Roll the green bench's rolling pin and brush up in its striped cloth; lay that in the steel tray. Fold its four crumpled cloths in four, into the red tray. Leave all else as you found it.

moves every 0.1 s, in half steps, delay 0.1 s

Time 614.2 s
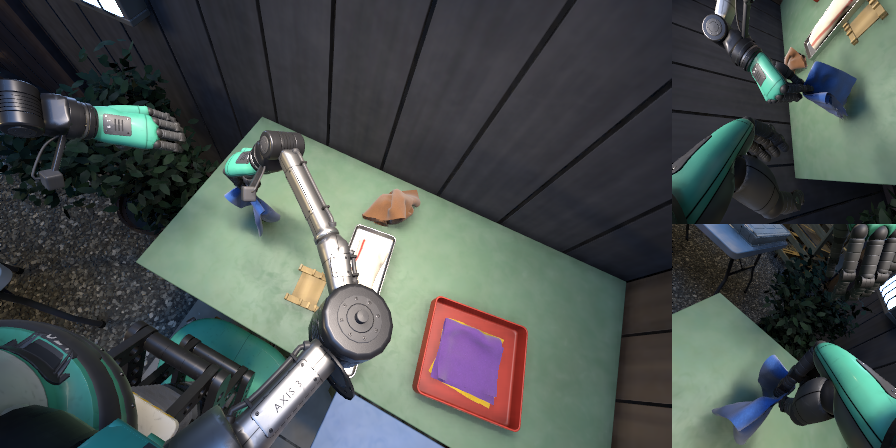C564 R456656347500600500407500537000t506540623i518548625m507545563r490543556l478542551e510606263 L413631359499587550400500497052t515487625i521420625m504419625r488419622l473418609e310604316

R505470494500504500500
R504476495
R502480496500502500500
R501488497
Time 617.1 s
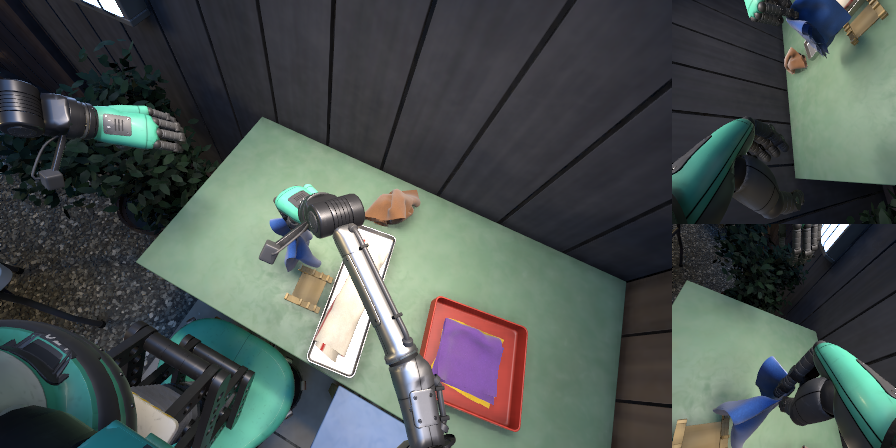C564 R487642317500600500441499581000t506540623i518548625m507545563r490543556l478542551e531596219 L413631359499587550400500497052t515487625i521420625m504419625r488419622l473418609e310604316

R552498455500524500500
R553498454498524501500
R553498454498524501500
R553498457500522500500
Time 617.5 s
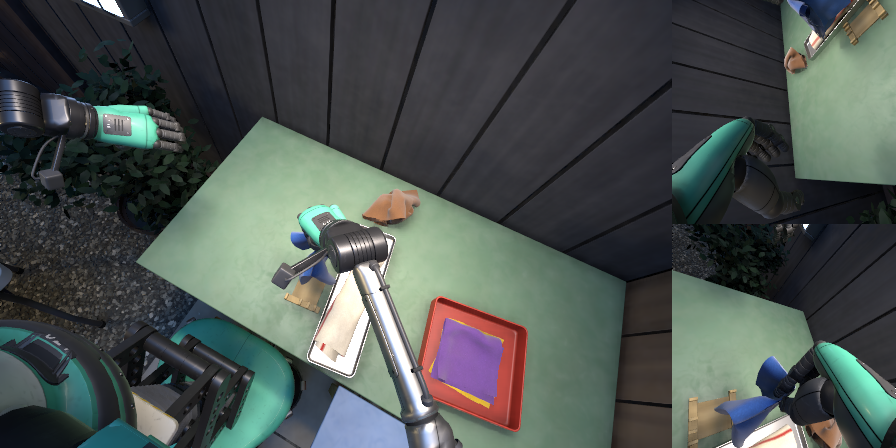C564 R497641308500600501454500589000t506540623i518548624m507545563r490543556l478542551e531593204 L413631359499587550400500497052t515487625i521420625m504419625r488419622l473418609e310604316

R554498459499524498500
R553498457499524498500
R554500459500524500500
R556500457500522500500
